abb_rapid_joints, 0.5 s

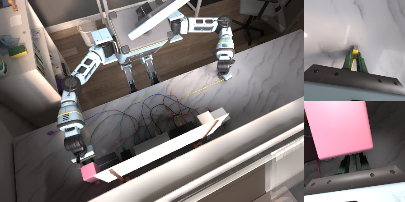R joints 129 53 -107 47 104 -63 -8, 672 -570 43, 33 0 -95, 0 -100 0, 28. L joints 134 69 -112 106 70 -92 128, 485 489 15, 0 42 -91, 100 0 0, 14. Torso joints 289. Base. Camera 987 -332 1069, -45 21 -87, 42 91 0
T_ROB_R: MoveAbsJ [129.5,53.2,-107.5,47.0,104.0,-63.4,-8.5], vmax, fine, tool0;
T_ROB_R: g_MoveTo 28.5;
T_ROB_L: MoveAbsJ [134.1,69.3,-112.3,106.0,69.9,-91.6,128.4], vmax, fine, tool0;
T_ROB_L: g_MoveTo 14.0;
Set_torso [289.0];
Set_base [0.0,0.0,0.0];

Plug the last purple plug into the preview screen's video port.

T_ROB_R: MoveAbsJ [133.1,57.2,-107.5,53.8,101.4,-65.0,-4.8], vmax, fine, tool0;
T_ROB_L: MoveAbsJ [136.5,69.8,-110.0,106.9,71.7,-95.5,127.0], vmax, fine, tool0;
T_ROB_L: g_MoveTo 0.3;
